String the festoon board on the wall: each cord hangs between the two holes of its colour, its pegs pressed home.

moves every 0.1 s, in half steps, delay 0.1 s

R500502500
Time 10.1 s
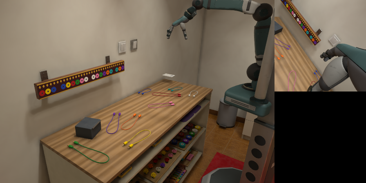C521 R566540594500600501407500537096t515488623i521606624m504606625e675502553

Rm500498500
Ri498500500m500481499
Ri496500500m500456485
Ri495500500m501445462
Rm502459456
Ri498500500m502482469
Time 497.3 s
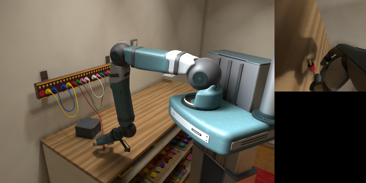C521 R453670483484572568402498479016t517525606i517569608m507543574e483542460

R503528492498500499500t500503499i500497499m499500500
R501528496t501512496i502490496m500500498
R498522499500500500500t500498501i500500501m500500501
Rt500497502i499503502
Rt500495503i499505503
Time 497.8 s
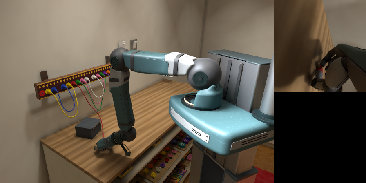C521 R453675482484572567402498478005t517532605i518562606m506543573e483547460

Rt500497501
Rt500499500i500501500
Rt500505500i500495500
R500502503t500505500
R500500503i500495500
Ri501495500
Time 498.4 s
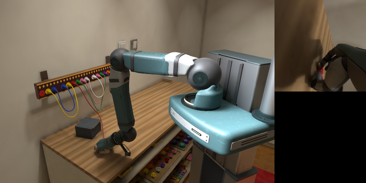C521 R453675482484572568402498478005t517532607i518562608m506543574e483547460

Rt500497499i500499499
Rt500499499i500498498m500501498
R500502503496502499500m500500497
R500502503487508498500t500503499i500498499m500500497
R500504503475516497500i500498500m500500497
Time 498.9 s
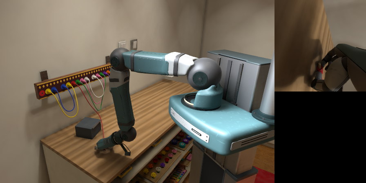C521 R453675482485573567402499479006t517531606i518560607m507544572e483547460

R500504503465524494500m500500497
R500504503459532495500i500497499m500500497
R500502503458536500500t501501500
R500502503459540503500
R502504501460542504500
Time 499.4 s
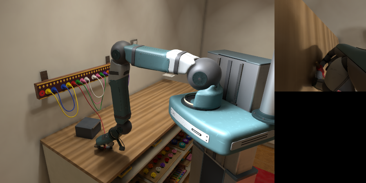C521 R454676482500590543400498503004t517533606i518560608m507543568e484540461

R500504500464542506500
R502504501466544510500
R500504503468546514500
R500502503470546515500
R502504501471546516500
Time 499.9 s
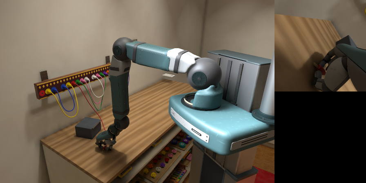C521 R454677481501600507412498547004t518533606i518560608m507543568e486537464

R502504501473546520500
R502504501475546524500
R504504501477544525500
R504506501477544528500
R502506501478542531500
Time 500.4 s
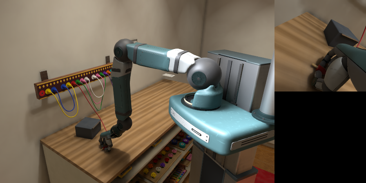C521 R454677480482598487436498577004t518533606i518560608m507543568e487539465

R503506500480540535500
R503504500483536537500
R503506500484532536500
R500506500488524531500
R500504500493516524500
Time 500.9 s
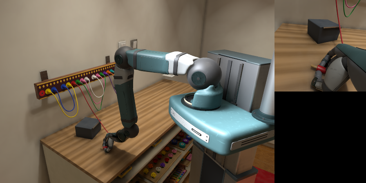C521 R453677480447583483467499594004t518533606i518560608m507543568e487548467

hold
R499504502499502504500
hold
R500504500
hold
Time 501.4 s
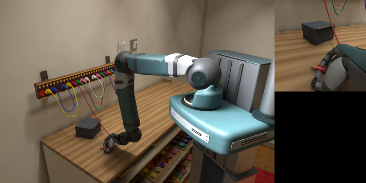C521 R453676480437576485475499597004t518533606i518560608m507543567e487552467

hold
hold
R499478502t500504498i501494498
R499446502t500508497i502491496m500501499
R498412503502498497500t500510495i502489494m500501498
